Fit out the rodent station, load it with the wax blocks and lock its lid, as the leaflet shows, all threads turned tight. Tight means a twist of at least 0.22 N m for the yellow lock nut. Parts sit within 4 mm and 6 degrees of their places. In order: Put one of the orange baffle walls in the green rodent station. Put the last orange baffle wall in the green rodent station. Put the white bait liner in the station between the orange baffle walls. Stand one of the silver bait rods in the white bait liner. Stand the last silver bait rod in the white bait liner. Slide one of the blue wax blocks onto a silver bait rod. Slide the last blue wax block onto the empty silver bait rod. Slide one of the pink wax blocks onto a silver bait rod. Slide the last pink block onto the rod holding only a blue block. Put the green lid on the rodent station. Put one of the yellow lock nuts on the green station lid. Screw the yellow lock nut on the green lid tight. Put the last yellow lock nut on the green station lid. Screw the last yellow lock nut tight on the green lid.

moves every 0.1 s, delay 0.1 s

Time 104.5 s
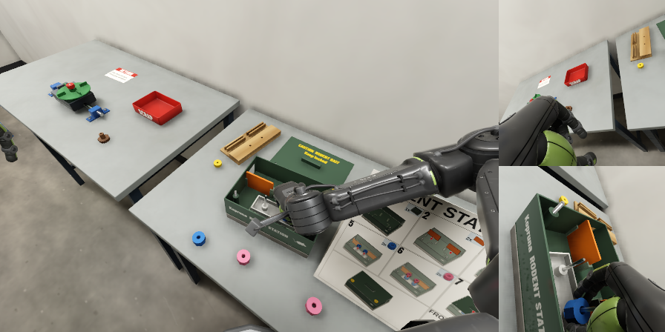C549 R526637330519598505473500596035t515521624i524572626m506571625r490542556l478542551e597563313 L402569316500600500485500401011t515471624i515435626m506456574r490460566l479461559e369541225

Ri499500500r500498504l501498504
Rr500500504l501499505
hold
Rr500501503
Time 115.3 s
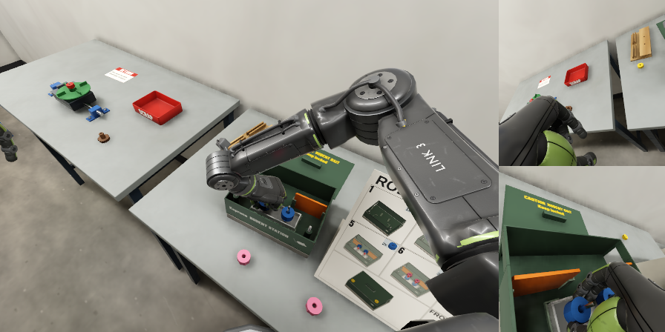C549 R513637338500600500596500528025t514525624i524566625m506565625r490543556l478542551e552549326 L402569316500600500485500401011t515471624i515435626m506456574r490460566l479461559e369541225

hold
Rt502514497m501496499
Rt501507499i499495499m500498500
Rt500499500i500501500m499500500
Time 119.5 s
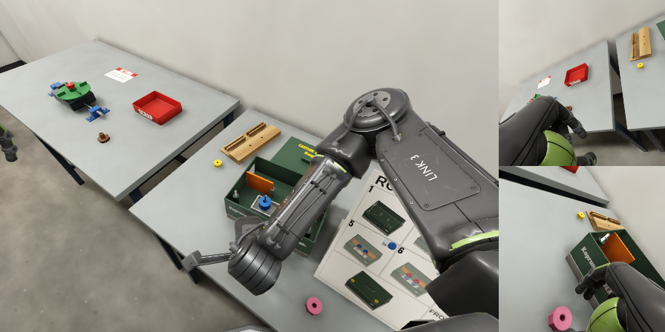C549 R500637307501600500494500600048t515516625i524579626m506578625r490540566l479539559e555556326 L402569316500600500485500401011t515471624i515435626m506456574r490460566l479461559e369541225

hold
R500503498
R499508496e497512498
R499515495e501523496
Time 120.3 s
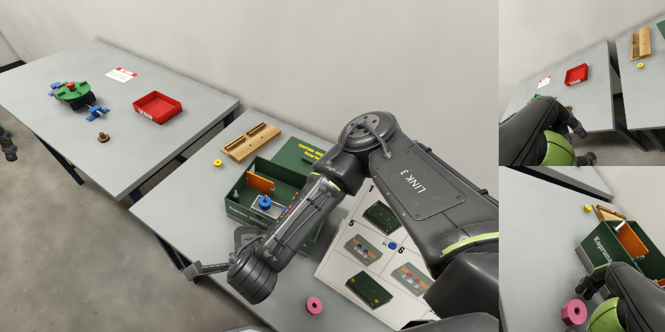C549 R499647306500600500495500600048t515516625i524579626m506578625r490540566l479539559e555566324 L402569316500600500485500401011t515471624i515435626m506456574r490460566l479461559e369541225

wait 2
Rt500501500i499498500m500499500
Rt500505500i499495500m500495500
Ri500495500
Rt500505500i500495500m500495500
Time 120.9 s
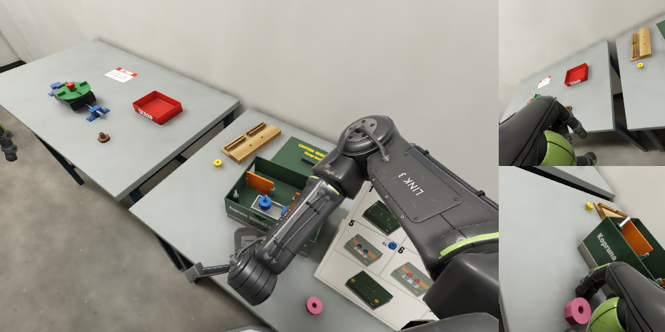C549 R499648306500600499495501600045t515517625i523577626m506577625r490540566l479539559e555567324 L402569316500600500485500401011t515471624i515435626m506456574r490460566l479461559e369541225

R501500499t500504500i500494500m500495500
Rt500504500i500494500m500495500
Rt500504500i500494500m500495500
Rt500505500i500494500m500495500
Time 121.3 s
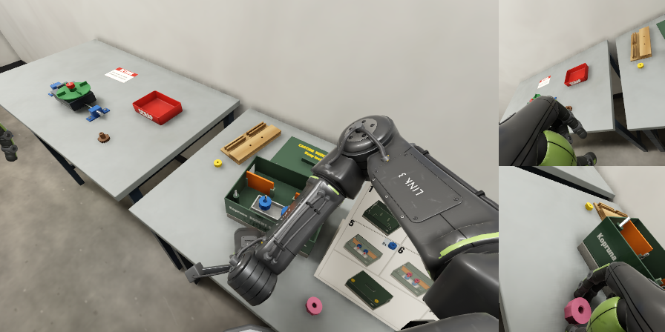C549 R499648306500600499495501600033t515521625i524569626m506570625r490540566l479539559e555567324 L402569316500600500485500401011t515471624i515435626m506456574r490460566l479461559e369541225

Rt500506500i500494500m500495500
Rt500501500i500499500m500495500
Rt500506499i500497499m500499499
Rt501512497i499495498m500497498r500500498l500501498
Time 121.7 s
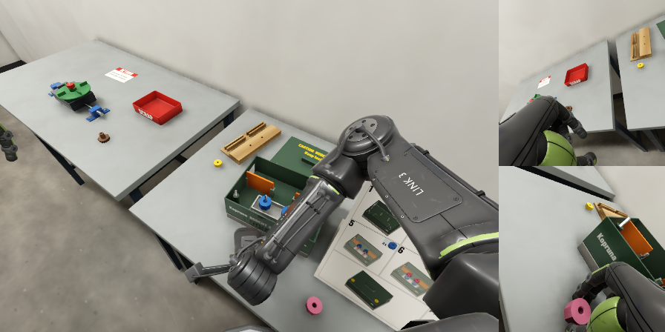C549 R499648306500600499495501600028t515522625i524565626m506565626r490540566l479539559e555567324 L402569316500600500485500401011t515471624i515435626m506456574r490460566l479461559e369541225

Rt501518496i499492498m500495498r500500497l501500497
Rm500494498l501501497
Ri499491498m500493498r500500497l501501497
R501497500r500500497
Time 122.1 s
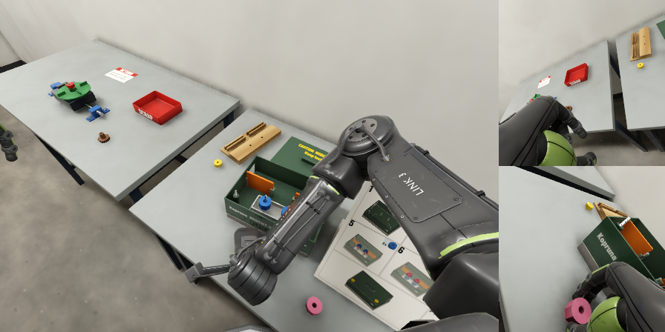C549 R499648306500600499495501600026t515524625i524565626m507566625r490540563l479539557e555567324 L402569316500600500485500401011t515471624i515435626m506456574r490460566l479461559e369541225

R501493500r500500497l500500498
R500486499501499500500t502516496m499493497r500500497l500500498
R500479499500497500500t502514497i498493498m499494498l500500498
R496467501500492500500t502512497i499494498m499495498r500501497l500501498e505473506
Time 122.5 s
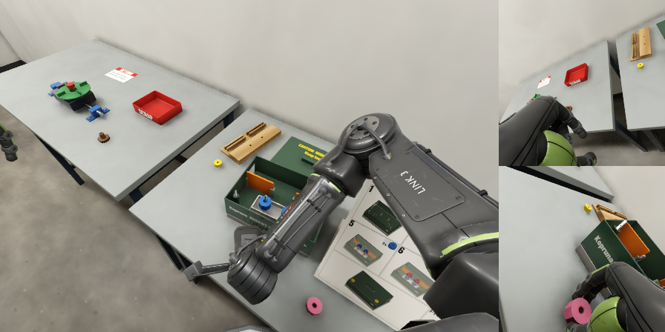C549 R499646306500600500494500600026t515524625i524565626m507566625r491540560l479540554e555566324 L402569316500600500485500401011t515471624i515435626m506456574r490460566l479461559e369541225

R492455505500487500500i499494498l500501498e505459506
R488451510500483500500e510451505
R487452516500480500500r499501499l500501499e519451501
R494458521499480500500e531454497
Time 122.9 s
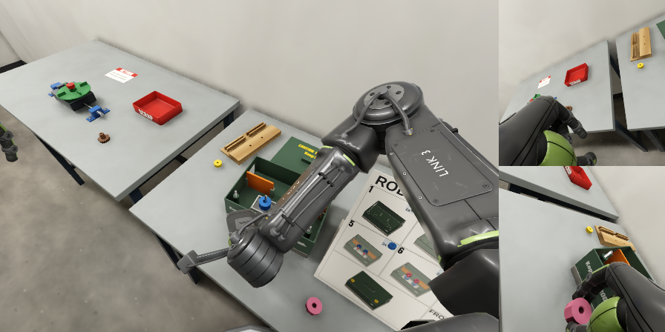C549 R495629309500600500477500597026t515524624i524565626m506565625r491541557l479541552e558551326 L402569316500600500485500401011t515471624i515435626m506456574r490460566l479461559e369541225

R506467526499481500500
R520477532500481501500i499493498r500502499
R532487537500480501500
R538498538500480500500t501514497m500494498
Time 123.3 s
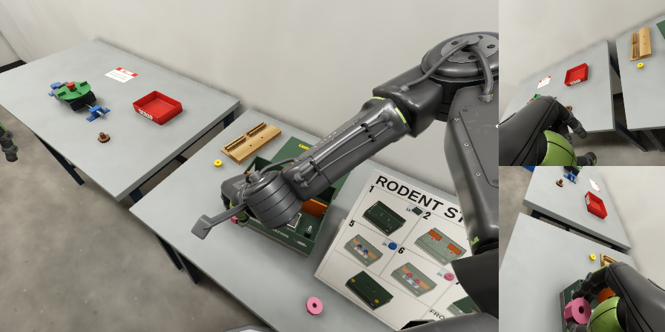C549 R497615320500600500450500587026t515524624i524565626m506565625r490542556l478542551e576535323 L402569316500600500485500401011t515471624i515435626m506456574r490460566l479461559e369541225

R536507537500481500500t501516497i498492498e548502477
R527513531500486500500m500493498e533511484
R517515521500492500500t502516496e517516492
R509512510e508513497
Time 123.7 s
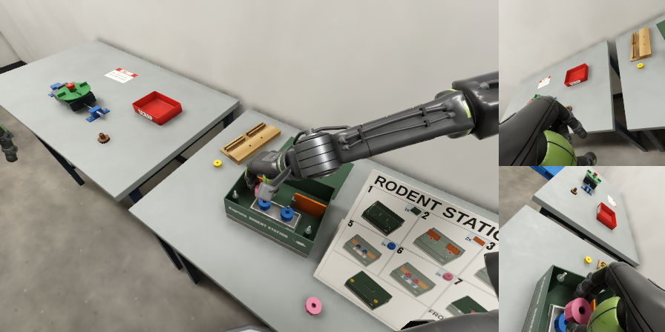C549 R510617336500600499430500571026t515524625i524565626m506565625r490543556l478542551e597535314 L401569316500600500485500401011t515471624i515435626m506456574r490460566l479461559e368541225

Ri499491497m500493497e503507499
R501500499501500500500
R501499499t501513497i499492498m500494498
Rt501512498i499494499m500495499
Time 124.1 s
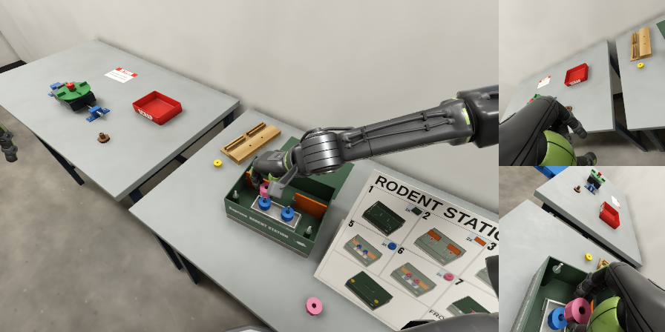C549 R512621338500600500428500569026t515524625i524565625m506565625r490543556l478542551e599538312 L402569316500600500485500401011t515471624i515435626m506456574r490460566l479461559e369541225

R500503499
R499508499i499493498m500495498
R500511499
R500511499
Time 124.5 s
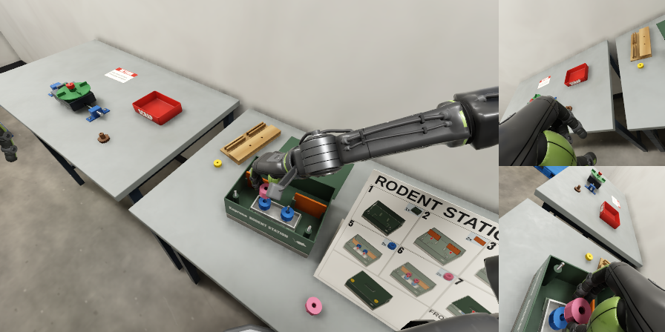C549 R512622338500600500428500569026t515524625i524565626m506566626r490543556l478542551e599540313 L402569316500600500485500401011t515471624i515435626m506456574r490460566l479461559e369541225

R501508499
R501503499
hold
hold
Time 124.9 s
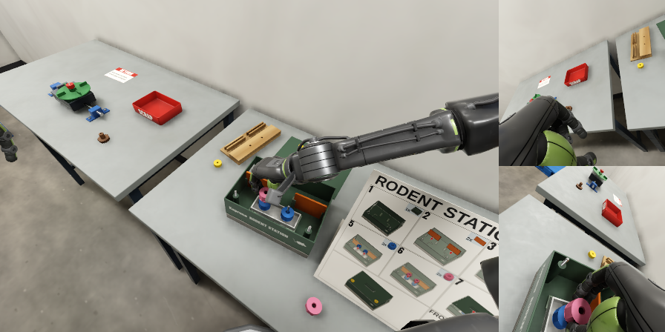C549 R512626338500600500428500569026t515524625i524565626m506565625r490543556l478542551e598542313 L402569316500600500485500401011t515471624i515435626m506456574r490460566l479461559e369541225

R501500499
R501505500
R500511500
R500513500
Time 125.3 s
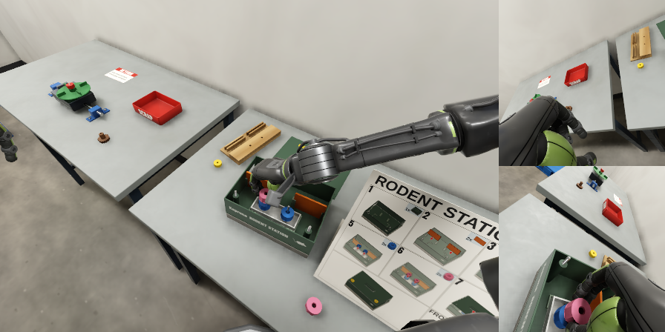C549 R512628338500600500428500569026t515524625i524565626m506565625r490543556l478542551e598543314 L402569316500600500485500401011t515471624i515435626m506456574r490460566l479461559e369541225

R501511499
R501506499
hold
hold
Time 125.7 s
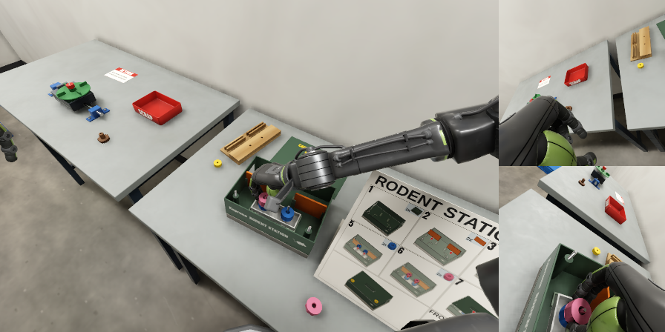C549 R512632338500600500428500569026t515524625i524565626m506565625r490543556l478542551e598547314 L402569316500600500485500401011t515471624i515435626m506456574r490460566l479461559e369541225

hold
Rt500506499i500497499m500498499
Rt500501500i500499500m500499500
Rt500498500i500502500m500502500
Rt500496500i500504500m500504500
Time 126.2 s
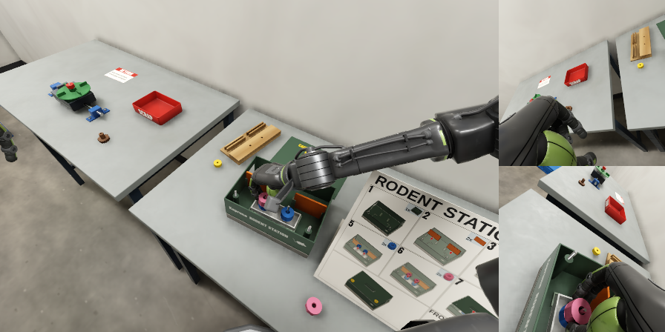C549 R512632338500600500428500569028t515522625i524565626m506566625r490543556l478542551e598547314 L402569316500600500485500401011t515471624i515435626m506456574r490460566l479461559e369541225

Rt500491500i500512500m500511500r500499502l500499501
Rt500492499i500512500m500511500r500497503l500500503
Rt500496500r500499505l500499503
Ri500503500r500499503l501498506
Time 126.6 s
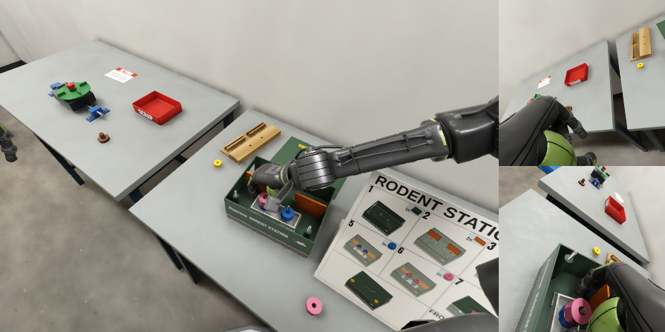C549 R512632338500600500428500569047t515514625i524577626m506577625r490541558l478542553e598547314 L402569316500600500485500401011t515471624i515435626m506456574r490460566l479461559e369541225

Rt500501500r500500502
Rr500501504l500500503
Rr500500504l500500502
Rr500500502
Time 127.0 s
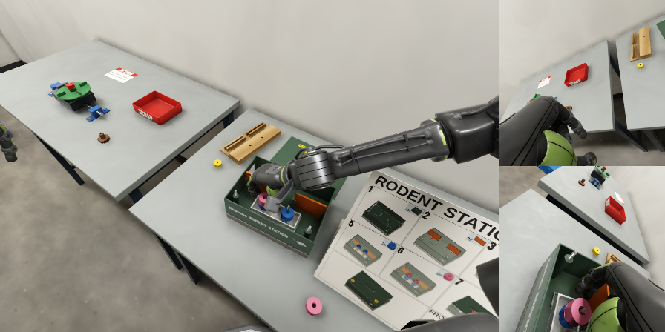C549 R512632338500600500428500569048t515515625i524579626m506578625r490541563l478540558e598547314 L402569316500600500485500401011t515471624i515435626m506456574r490460566l479461559e369541225

Rr500500502
Rr500499501
R501497500
R501495500r500499501
R501492499
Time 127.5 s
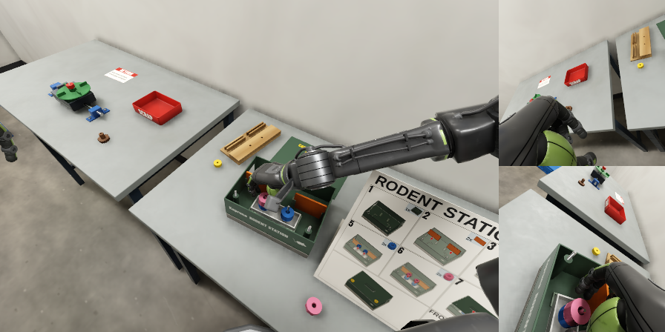C549 R512631339500600500428500569048t515515625i524579626m506578625r490540565l478540559e598547314 L402569316500600500485500401011t515471624i515435626m506456574r490460566l479461559e369541225

R501487498e501491499
R501481499e500484499
R500475499
R500469499
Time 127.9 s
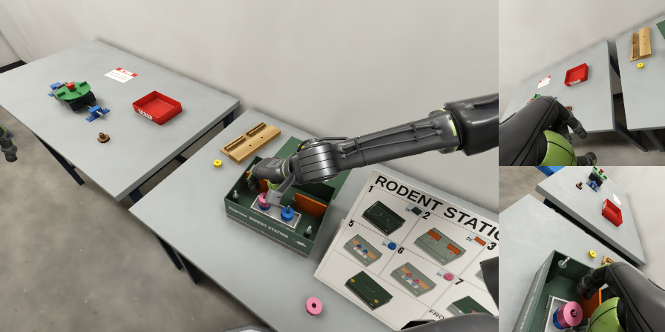C549 R512625338500600500428500569048t515515625i524579626m506578625r490540566l479540559e598542314 L402569316500600500485500401011t515471624i515435626m506456574r490460566l479461559e369541225

R501463499500500501500
R502464499
R501469498e502479494
R500479499
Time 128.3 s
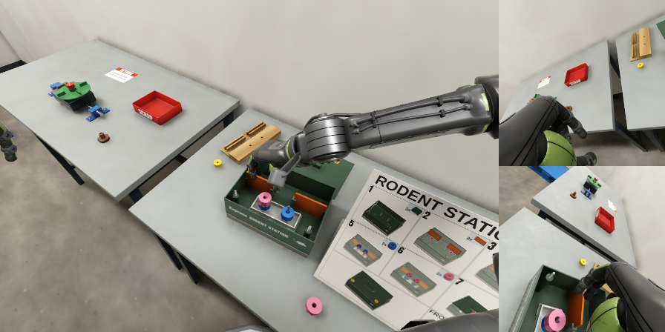C549 R512611338499600500428499569048t515515625i524579626m506578625r490540566l479540559e601534311 L402569316500600500485500401011t515471624i515435626m506456574r490460566l479461559e369541225

R500490499
R500498499
hold
hold
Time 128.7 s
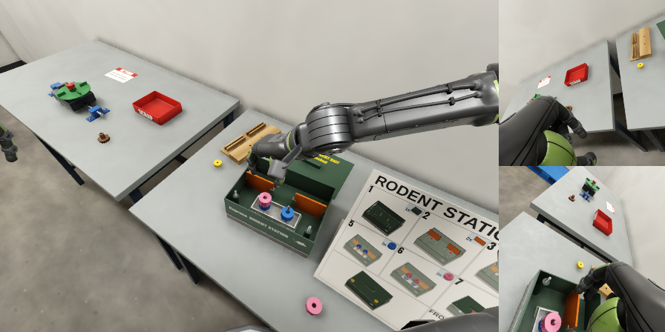C549 R512607338500600500428500569048t515515625i524579626m506578625r490540566l479540559e601530310 L402569316500600500485500401011t515471624i515435626m506456574r490460566l479461559e369541225

B499499505
B495495518
B490490537
B487486552
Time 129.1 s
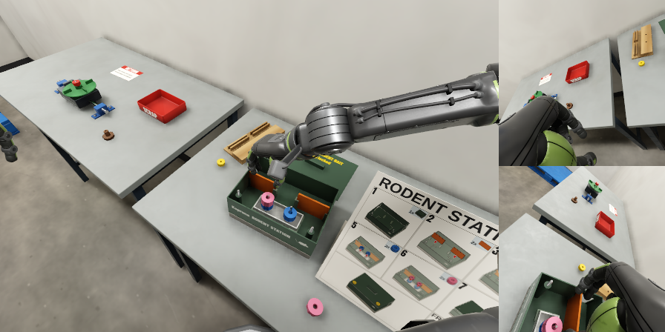C549 R512608338500600500428500569048t515515625i524579626m506578625r490540566l479540559e602530308 L402569316500600500485500401011t515471624i515435626m506456574r490460566l479461559e369541226

B485484560
B485484558
B488486548
B492491532
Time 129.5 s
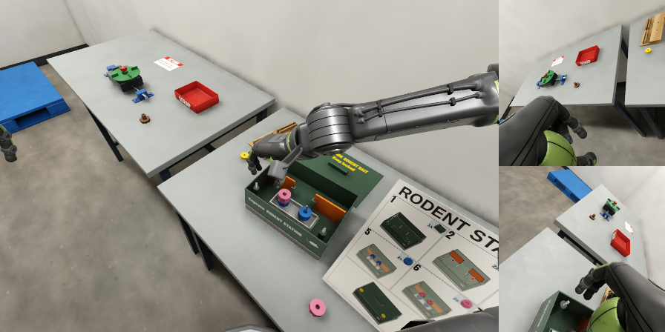C549 R512607339500600500428499569048t515515625i524579626m506578625r490540566l479540559e601530309 L402569316500600500485500401011t515471624i515435626m506456574r490460566l479461559e367541229

hold
hold
hold
hold
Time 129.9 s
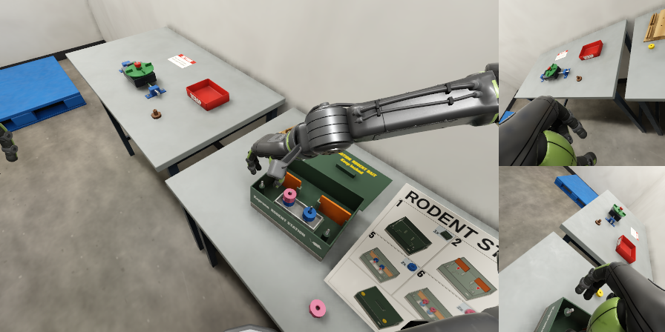C549 R511608339500600500428500569048t515515625i524579626m506578625r490540566l479540559e600530310 L401569316500600500485500401011t515471624i515435626m506456574r490460566l479461559e368541225

hold
hold
hold
hold
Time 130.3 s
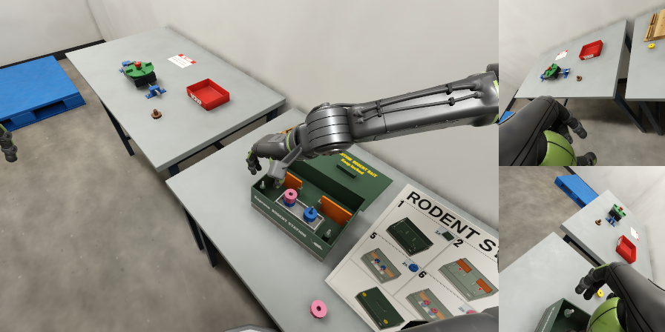C549 R512607338500600500428500569048t515515625i524579626m506578625r490540566l479540559e601530310 L402569316500600500485500401011t515471624i515435626m506456574r490460566l479461559e369541225

hold
hold
B500501499
B502504494
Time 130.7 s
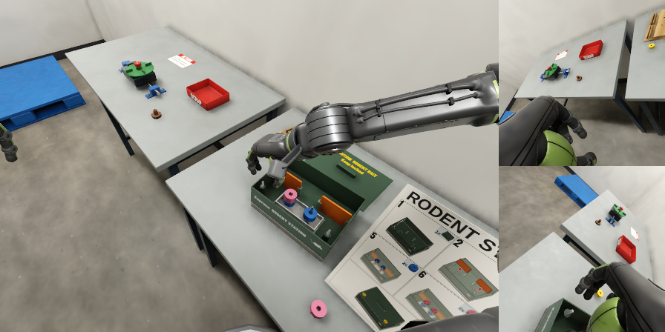C549 R512607338500600500428500569048t515515625i524579626m506578625r490540566l479540559e601530310 L402569316500600500485500401011t515471624i515435626m506456574r490460566l479461559e369541225

B504509484
B507516473
B510523463
B513529454
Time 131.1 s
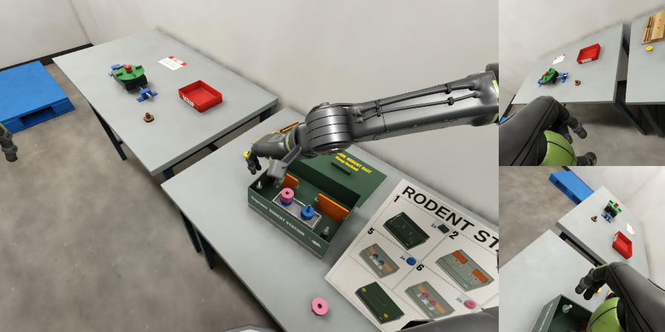C549 R511607339499600500428499569048t515515625i524579626m506578625r490540566l479540559e599530311 L401569316500600500485500401011t515471624i515435626m506456574r490460566l479461559e369541223

B516534445
B519539437
B520542430
B522545426
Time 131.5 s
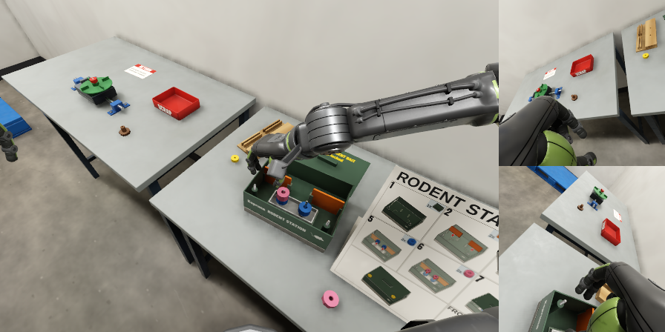C549 R511607339499600500428500569048t515515625i524579626m506578625r490540566l479540559e600530313 L401569316500600500485500401011t515471624i515435626m506456574r490460566l479461559e371541222

B523547422
B524548420
B524548419
B524548420
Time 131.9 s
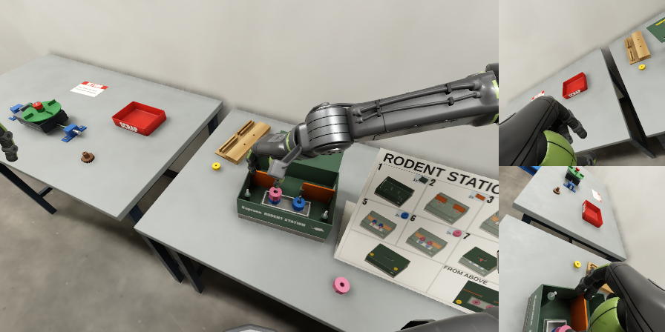C549 R512607339500600500428500569048t515515625i524579626m506578625r490540566l479540559e601530313 L402569316500600500485500401011t515471624i515435626m506456574r490460566l479461559e372541221

B524547422
B522545425
B520542430
B518538438
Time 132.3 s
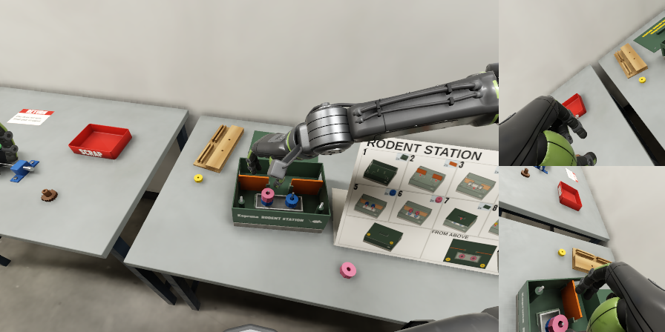C549 R512608339500600500428500569048t515515625i524579626m506578625r490540566l479540559e601530312 L402569316500600500485500401011t515471624i515435626m506456574r490460566l479461559e372541221

B516533446
B513529453
B510523462
B507517472
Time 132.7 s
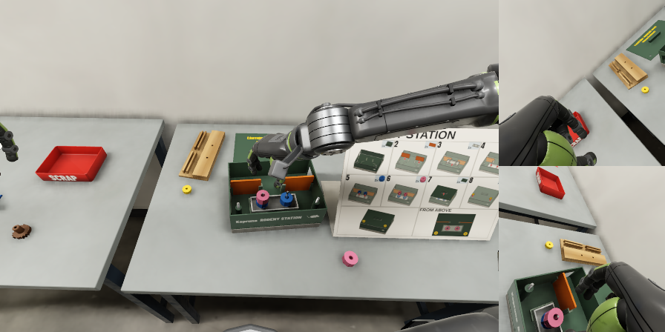C549 R512607338500600500428500569048t515515625i524579626m506578625r490540566l479540559e602530311 L402569316500600500485500401011t515471624i515435626m506456574r490460566l479461559e371541223

B505510483
hold
hold
hold
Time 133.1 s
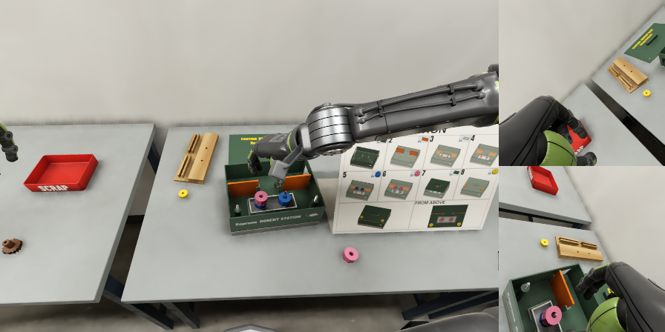C549 R512607338500600500428500569048t515515625i524579626m506578625r490540566l479540559e602530309 L402569316500600500485500401011t515471624i515435626m506456574r490460566l479461559e369541225

hold
hold
hold
hold
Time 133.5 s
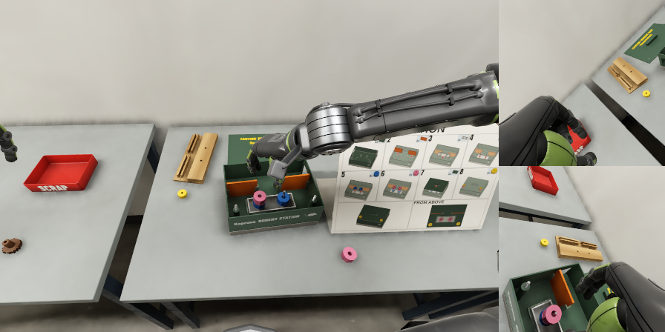C549 R512607338500600500428500569048t515515625i524579626m506578625r490540566l479540559e600530310 L401569316500600500485500401011t515471624i515435626m506456574r490460566l479461559e368541225

hold
hold
R502489499501506500500
R503478500501512499500
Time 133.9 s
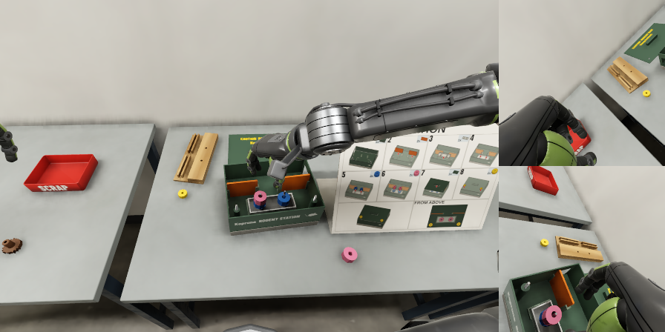C549 R512607338500600500428500570048t515515625i524579626m506578625r490540566l479540559e601530310 L402569316500600500485500401011t515471624i515435626m506456574r490460566l479461559e369541225

R507471501501517499500
R513472501501520499500
R520480502501522498500e502488494
R526491503501523498500e503492495
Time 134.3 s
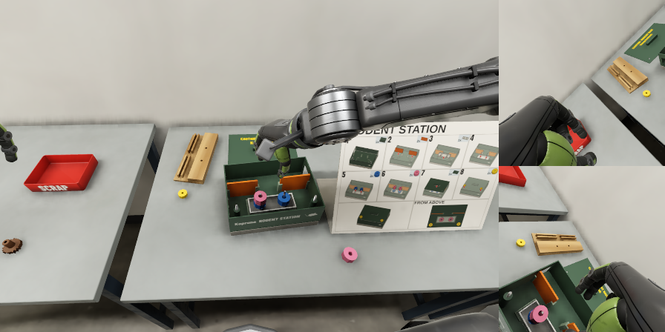C549 R516596339502600502449499586048t515515625i524579626m506578625r490540566l479540559e601526308 L402569316500600500485500401011t515471624i515435626m506456574r490460566l479461559e369541225

R531502502501526497500
R533509499500528497500
R532514494500529497500
R529516489500530496500e493502507
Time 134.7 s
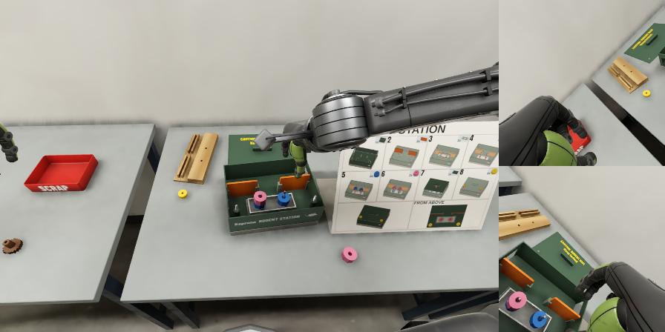C549 R528598340506600501486500599048t515515625i524579626m506578625r490540566l479540559e603525307 L402569316500600500485500401011t515471624i515435626m506456574r490460566l479461559e369541225

R526516484500530496500e487502510
R523515480499530496500e485504512
R521515477498530497500e485506512
R520515476498529497500
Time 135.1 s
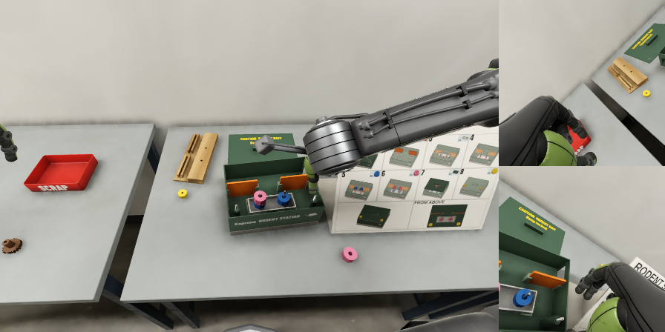C549 R539604333511599497530500595048t515515625i524579626m506578625r490540566l479540559e599526310 L402569316500600500485500401011t515471624i515435626m506456574r490460566l479461559e369541225

R520516474498529497500
R520517473498530497500
R520519473498530497500
R522521473497529498500e497515504
